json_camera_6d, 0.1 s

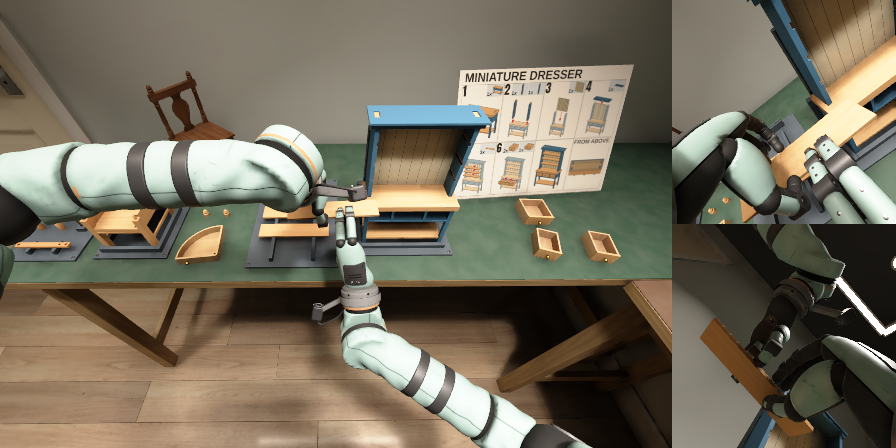R 14 -10 484, -6 -81 58, -9 -58 -81, 16, tips 13 25 105, 18 53 105, 3 53 105. L -20 -24 498, 18 62 76, 4 77 -64, 20, tips 14 -16 91, 14 -60 92, 5 -37 53. Base. Camera 522, 0 -66 -75
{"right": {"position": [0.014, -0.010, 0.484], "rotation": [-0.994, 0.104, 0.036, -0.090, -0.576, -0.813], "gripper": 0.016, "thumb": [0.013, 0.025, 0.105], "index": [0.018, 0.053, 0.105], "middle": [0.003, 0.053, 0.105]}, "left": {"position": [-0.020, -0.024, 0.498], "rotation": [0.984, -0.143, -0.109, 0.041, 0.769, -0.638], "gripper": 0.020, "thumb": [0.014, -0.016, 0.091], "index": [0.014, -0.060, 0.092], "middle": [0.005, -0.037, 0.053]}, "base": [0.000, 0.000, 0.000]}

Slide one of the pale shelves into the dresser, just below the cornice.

{"right": {"position": [0.014, -0.013, 0.487], "rotation": [-0.994, 0.105, 0.035, -0.090, -0.576, -0.812], "gripper": 0.007, "thumb": [0.013, 0.031, 0.105], "index": [0.018, 0.049, 0.105], "middle": [0.003, 0.048, 0.105]}, "left": {"position": [-0.020, -0.024, 0.497], "rotation": [0.984, -0.143, -0.109, 0.041, 0.769, -0.638], "gripper": 0.005, "thumb": [0.014, -0.026, 0.088], "index": [0.016, -0.049, 0.088], "middle": [0.005, -0.037, 0.054]}, "base": [0.000, 0.000, 0.000]}
